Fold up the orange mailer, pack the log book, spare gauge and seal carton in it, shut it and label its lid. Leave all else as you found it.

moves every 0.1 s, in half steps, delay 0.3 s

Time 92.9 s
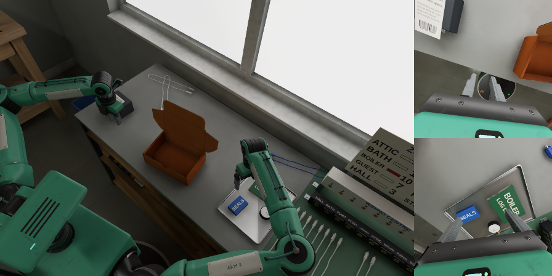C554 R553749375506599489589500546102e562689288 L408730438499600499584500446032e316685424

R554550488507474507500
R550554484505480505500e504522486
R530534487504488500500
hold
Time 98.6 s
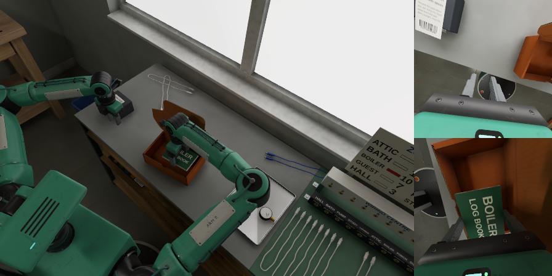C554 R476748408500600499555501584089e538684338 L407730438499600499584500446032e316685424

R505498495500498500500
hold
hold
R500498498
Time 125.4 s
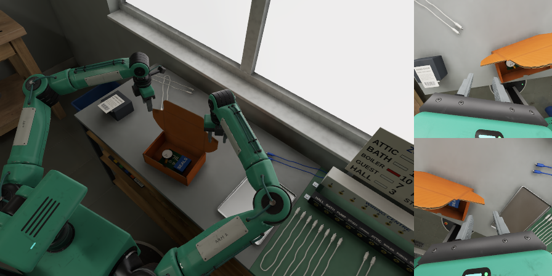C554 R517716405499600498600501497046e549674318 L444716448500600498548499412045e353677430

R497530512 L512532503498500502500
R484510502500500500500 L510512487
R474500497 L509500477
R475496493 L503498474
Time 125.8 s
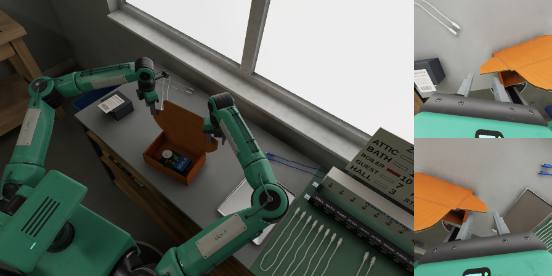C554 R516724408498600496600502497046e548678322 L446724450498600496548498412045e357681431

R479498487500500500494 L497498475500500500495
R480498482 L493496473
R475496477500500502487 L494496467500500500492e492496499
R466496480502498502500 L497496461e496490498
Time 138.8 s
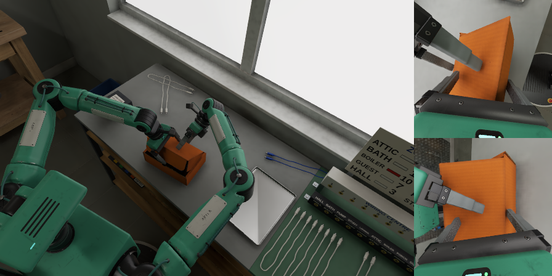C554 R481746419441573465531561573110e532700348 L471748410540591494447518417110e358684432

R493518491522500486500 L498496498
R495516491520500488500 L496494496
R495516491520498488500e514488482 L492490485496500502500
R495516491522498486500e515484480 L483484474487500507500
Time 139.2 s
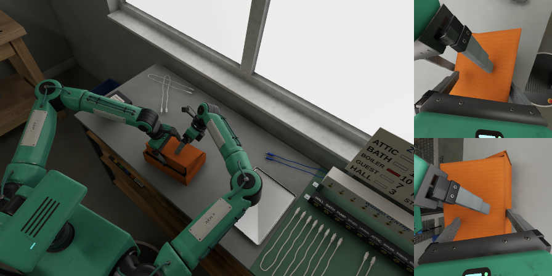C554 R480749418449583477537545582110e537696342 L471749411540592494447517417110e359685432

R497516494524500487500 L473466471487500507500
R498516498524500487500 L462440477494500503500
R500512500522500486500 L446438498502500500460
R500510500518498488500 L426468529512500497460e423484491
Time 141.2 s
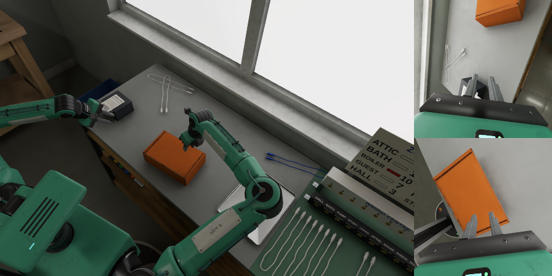C554 R488739412476597510581514557028e546677325 L398735448553575539453564439026e281698401

R518486488495536493500 L415492550523500495500
R518486488493536493500 L415490552523500495500
R518486488493536495500 L435494541519500494500
R516486486493536495500e493476495 L470496517
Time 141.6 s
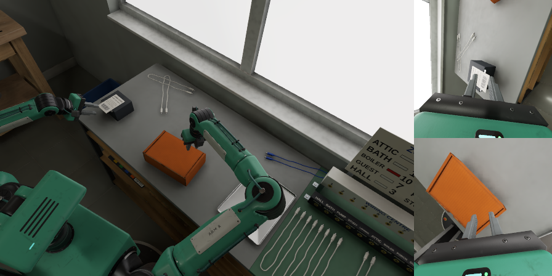C554 R492736410483598511594513532028e545671323 L378733461557565551456576452026e269706385

R512486483493536495500e489472495 Le500508500
R504486482493536495500
R496486483495536495500
R490486485495536495500
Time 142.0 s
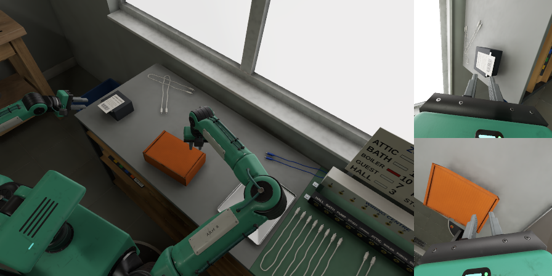C554 R495734408490599509599510503028e544666321 L367732468559557557459582460026e264709376

R486490484493536495500
R484494486493536495500e476474513
R485494488493536495500e474472513 L500498498
R483492488493536495500
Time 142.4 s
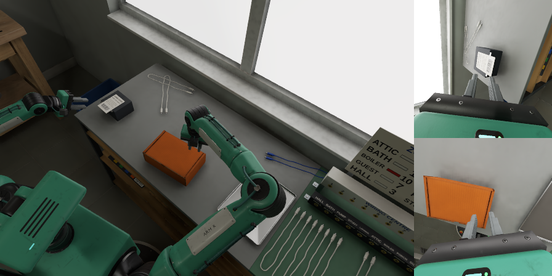C554 R494731405495600506597506475028e541661320 L367733468559557557459582460026e264710376

R487494488495528495500
hold
R500498496500502500500
hold
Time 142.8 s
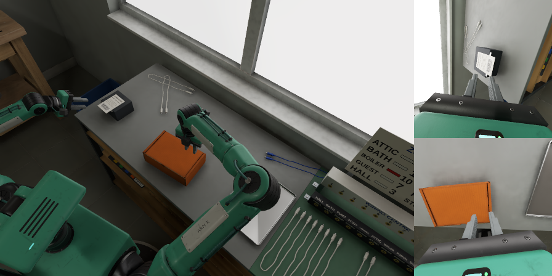C554 R490730403500600500586500450028e536655323 L367733468559557557459582460026e264710376

R500498498
hold
hold
hold
hold
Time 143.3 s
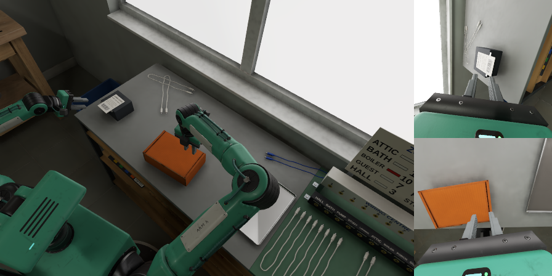C554 R490730402500600500585500447028e535654323 L367733468559557557459582460026e264710376

R502498496 L504496496
R504498496
hold
hold
hold
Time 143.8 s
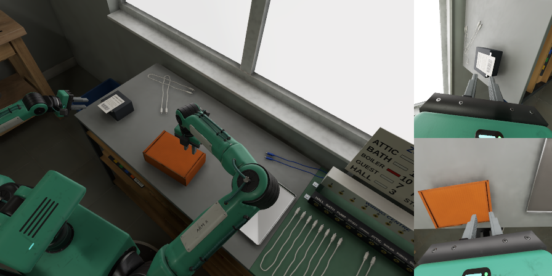C554 R490730402500600500585500447028e535654323 L368732468559557557459582460026e265709376

L509528507509498493500
L516560514516496484500
L518566514518498482500
L516558516516498484500
L524550519512498487500
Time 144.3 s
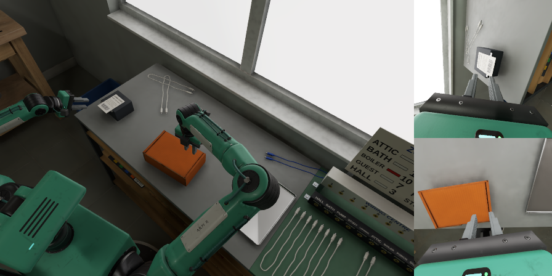C554 R490730402500600500585500447028e535654323 L369735469559555559461584462026e265709376

L533540528509498493500
L534526532
L527514525502500498500
L516504514
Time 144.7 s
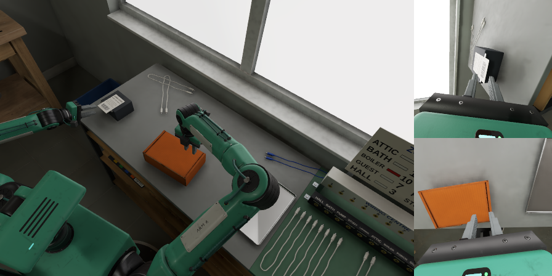C554 R490730402500600500585500447028e535654323 L373749473564540566473592471026e266709380

L505500505
hold
L500496498500500500474
hold
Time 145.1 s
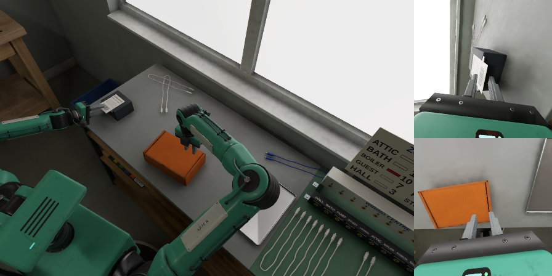C554 R490730402500600500585500447028e535654323 L379753479565537567474593473026e271707389

hold
hold
hold
R500500498
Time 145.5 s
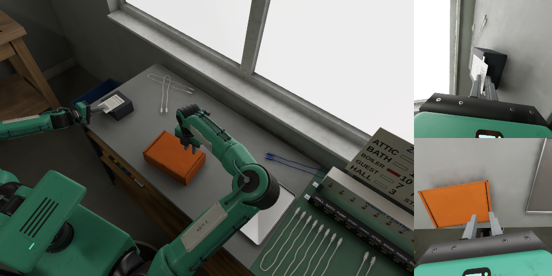C554 R490730402500600500585500447028e535654323 L379754479565537567474593473003e272706389

hold
L500500496
L502492498
L504480500
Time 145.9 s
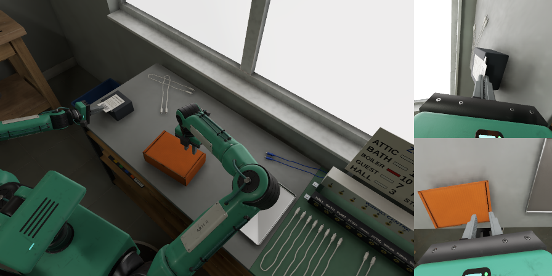C554 R490730402500600500585500447028e535654323 L379753479565536567475593474002e271706389

L507468505
L513446510
L518432514
L513430510
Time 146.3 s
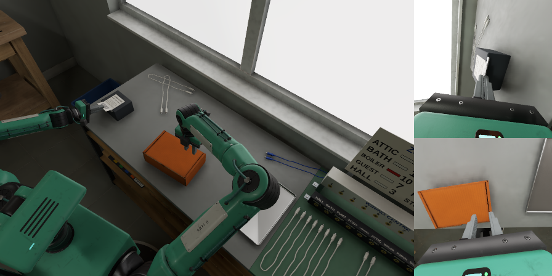C554 R490730402500600500585500447028e535654323 L379751480565537567475593473000e271706389

L502430500
L512448485495506505500
L538474468488516513500
L555490458486524516500
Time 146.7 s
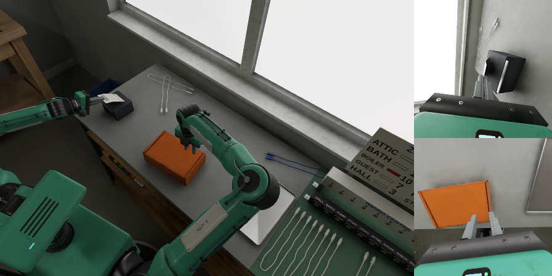C554 R490730402500600500585500447028e535654323 L382738482565537566474593473000e272705390

L558494454486528518500
L558494452486528518500e530466536
L558494451488528519500e534462538
L560492451490530517500e539464541
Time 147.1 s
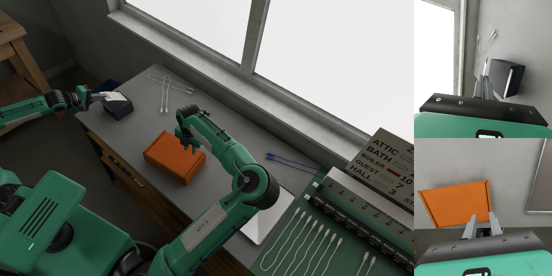C554 R490730402500600500585500447028e535654323 L389731477568547556464588470000e275702393

L562494449490530517500e541466541
L563496447492532515500e547468542
L565496445496534514500e548470540
L569496446499534510500e552472540
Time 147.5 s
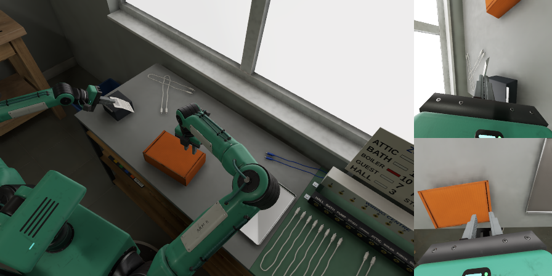C554 R490730402500600500585500447028e535654323 L402730467571561536445579472000e282695401

L571496444499534506500e556478541
L571498444500534502500e554486539
L573500444498534496500e550496536
L571502444499534490500e550506534
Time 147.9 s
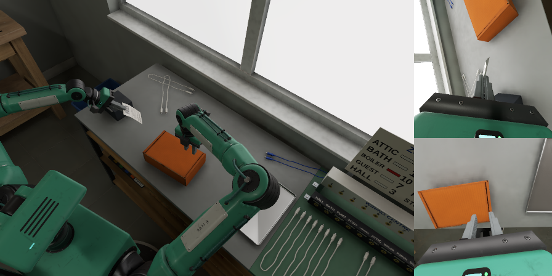C554 R490730402500600500585500447028e535654323 L416730455570570515432572485000e292688410

L569500446499534488500e550514534
L565500447500532484500e547522532
L562502449498530482500e545530529
L560504451494530479500e547540530
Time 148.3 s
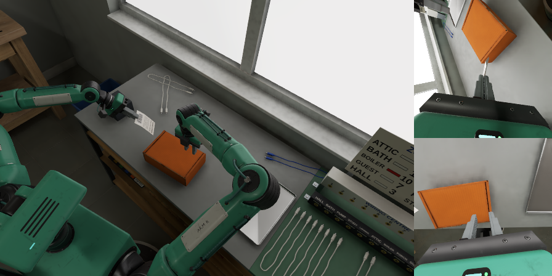C554 R490730402500600500585500447028e535654323 L432730443573568496432573503000e303687417

L558504452492528479500
L556504454492528479500
L554504454493528477500e549582526
L554502454491526477500e554596520
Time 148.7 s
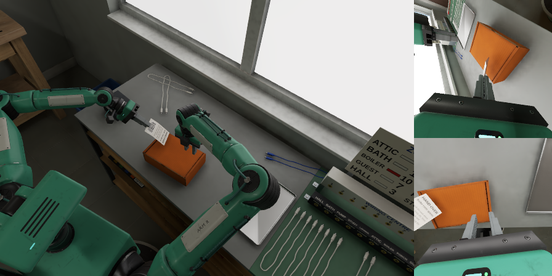C554 R490730402500600500585500447028e535654323 L446731432578558476445582516000e313693424

L551504458488524478500e561600515
L536502468490518483500e545578507
L514500484e524536503
Le508508501
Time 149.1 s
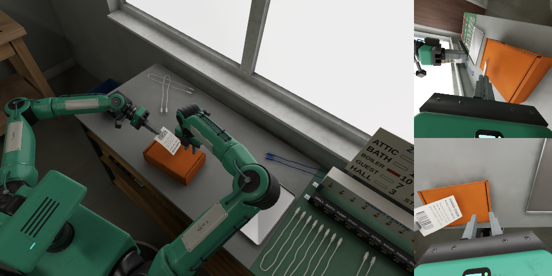C554 R490730402500600500585500447028e535654323 L459732422579542456463591521000e323709429

hold
hold
hold
hold
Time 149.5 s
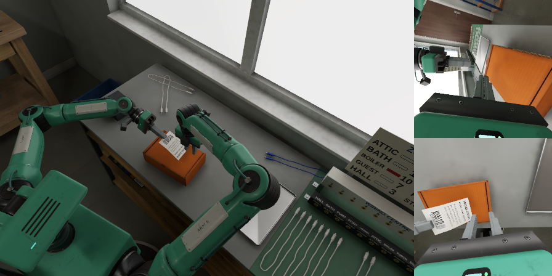C554 R490730402500600500585500447028e535654323 L463732418578534448472594519000e329719430

L500498498
L502504496
L509524495e512534497
R496506500 L511542493e517558494
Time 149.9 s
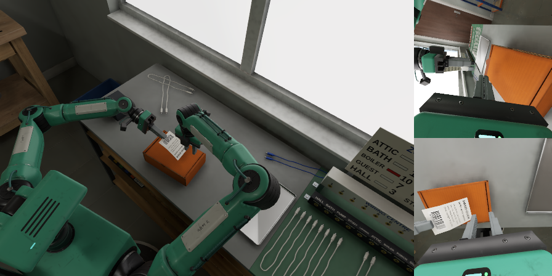C554 R490730402500600500585500447028e535654323 L463732418578534448472594519000e329719430

R479542510500502500500 L502544498498500498500e509564489
R466576518500504500500 L492536503496500496500e500564484
R468592516502504500500 L489532505495500493500e498562482
R479590510502504500500 L491530505495500491500e498558482
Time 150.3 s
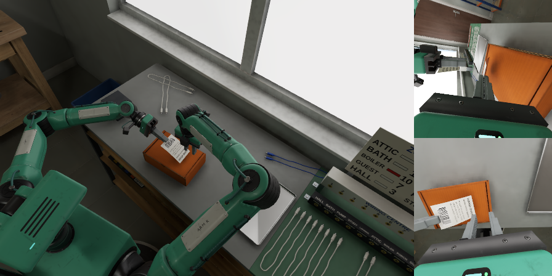C554 R489732403500600500585500447028e535654323 L465739417578534448472594519000e330725429

R490564503 L494526501497500494500e500548484
R498536498 L496520500498500496500e502536486
R500514496 L498510498
hold
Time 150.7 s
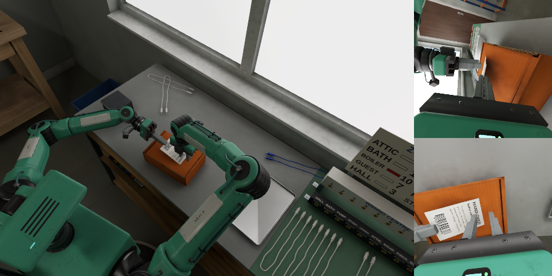C554 R483752406500600500583500444028e532661333 L463746419580527446477596515000e329738425

hold
hold
R500508496 L500498496500502502510
L502496496500502502509e508512497
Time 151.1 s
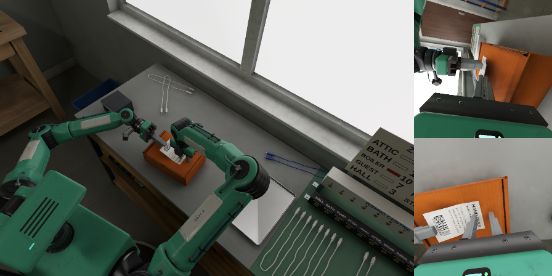C554 R483753406500600501583501444027e532663334 L462748419580526447479597515000e329743423

Le509518495
L498496500
L485494508
R500506496 L472492519
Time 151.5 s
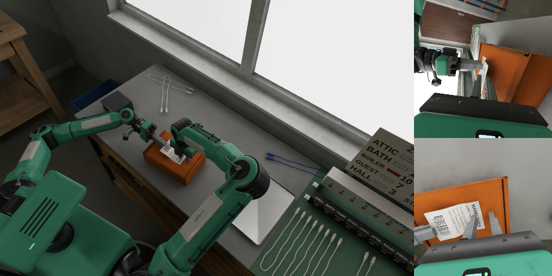C554 R483753406500600501583501444028e532663334 L463748419580527446478596515008e330744423

R502488496 L448484534
R498472500 L437476541500500502532e465504486
R472466517 L441464535507500509500e474488495
R446478532 L453456527514500518500e479458510
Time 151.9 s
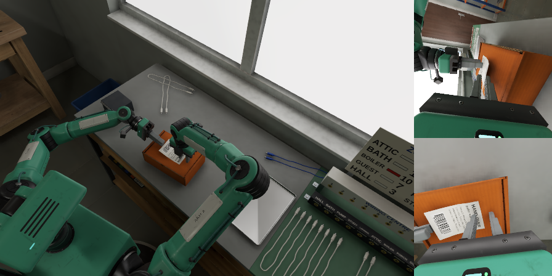C554 R483753406500600501583501445028e532663334 L458747422580527446478596515008e328744422

R437498541 L457454527515500524500e486440518
R439514539 L458456527515500526500
R463526524 L457454527515500524500
R489532505e487516521 L461456524516500522500
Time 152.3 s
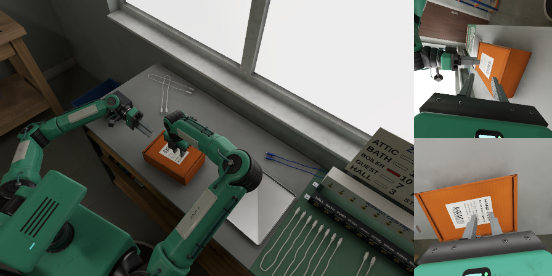C554 R475748412500600500583500444028e527661338 L446739430577537448469593521040e320740421

R500520496 L477472511511500513500
L494490501504500504500
hold
hold
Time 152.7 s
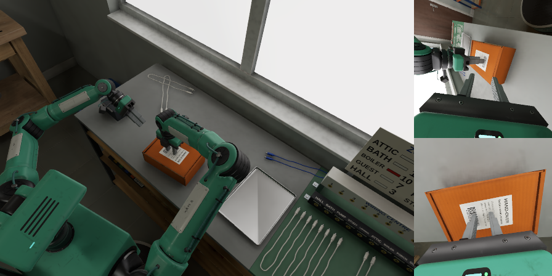C554 R468753416500600501583500444027e520664346 L437730436569555454454583531040e318727424

hold
hold
hold
L502500498
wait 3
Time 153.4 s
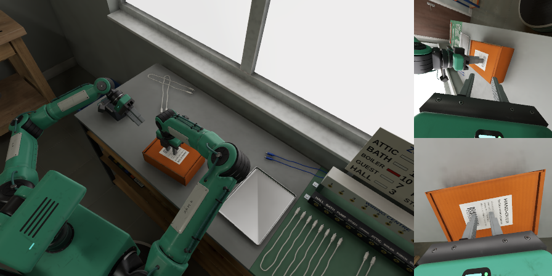C554 R468753416500600501583500444028e520664346 L436730437569556454453583531040e318726425

R502480496
R505448495498500500532
R514418486e509466471
R525408473e519460458
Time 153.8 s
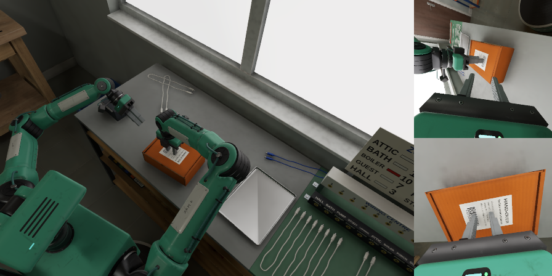C554 R468753416500600501583500444028e520664346 L437730437569556454453583531040e318726425

R542420455e535464444
R554440436500500502500e546472431
R557454426e551478424
R558458422e550484421
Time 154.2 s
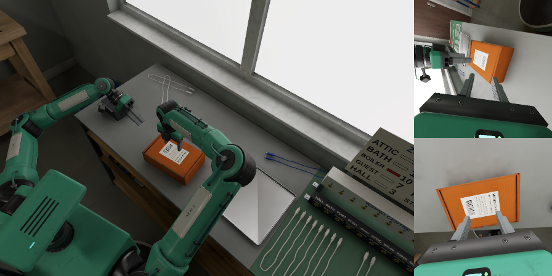C554 R472736412500600501583500444060e523657339 L436730437569556454453583531040e318726425

R560460422e548488417
R555464426
R534478454
hold
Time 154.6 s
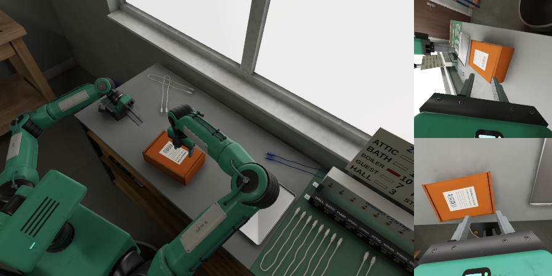C554 R485726397500600501583501444060e534651322 L437730437569556454453583531040e318726425

R500500500
hold
L500498496
hold
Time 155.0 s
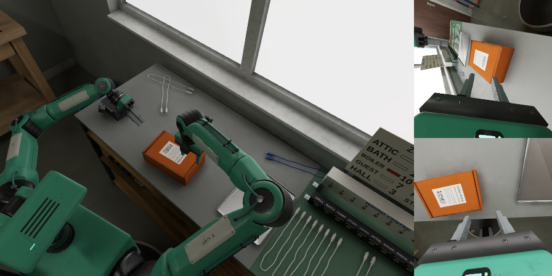C554 R491722389500600501583501444060e540650310 L437730437569556454453583531040e318726425

hold
hold
hold
hold
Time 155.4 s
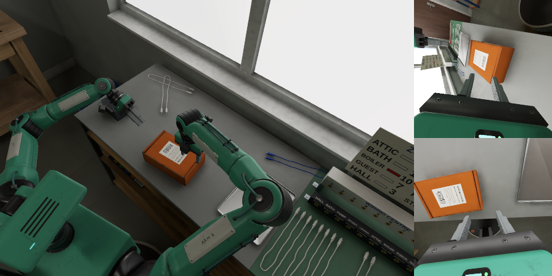C554 R491722389500600500583500444060e540650310 L437730437569556454453583531040e318726425

hold
hold
hold
hold
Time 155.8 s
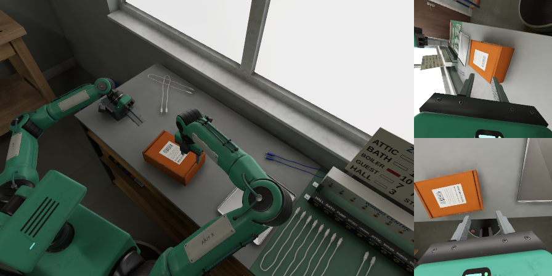C554 R491722389500600500583500444060e540650310 L437730437569556454453583531040e318726425

hold
hold
